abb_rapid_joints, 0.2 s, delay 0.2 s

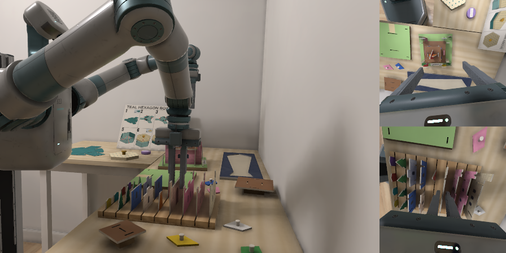R joints 123 32 -126 123 -75 62 4, 495 -155 77, 0 0 -100, 96 -28 0, 18. L joints 129 54 -113 85 111 -102 28, 599 442 288, 0 0 -100, 0 100 0, 128. Torso joints 588. Base. Camera 429 -990 340, 12 99 -11, 99 -11 3
T_ROB_R: MoveAbsJ [122.6,31.7,-126.5,122.8,-74.6,61.6,4.4], vmax, fine, tool0;
T_ROB_R: g_MoveTo 18.0;
T_ROB_L: MoveAbsJ [129.5,54.2,-113.1,84.7,111.3,-101.5,28.1], vmax, fine, tool0;
T_ROB_L: g_MoveTo 128.0;
Set_torso [588.5];
Set_base [0.0,0.0,0.0];

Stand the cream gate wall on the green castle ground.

T_ROB_R: MoveAbsJ [122.5,31.9,-126.5,122.9,-74.5,61.4,4.6], vmax, fine, tool0;
T_ROB_R: g_MoveTo 0.0;
